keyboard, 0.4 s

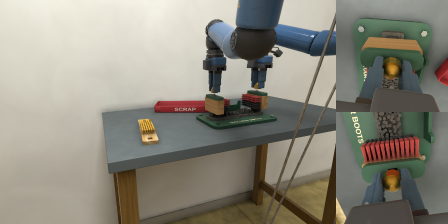R 388 120 903, 0 100 0, -37 0 93, 27. L 185 120 835, 0 100 0, -21 0 98, 27. Base. Camera 1083, -1 25 97, 100 3 0

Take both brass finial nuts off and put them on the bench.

R> d28 r19 s40 e12 x11 L> a35 r7 s33 e8 x11
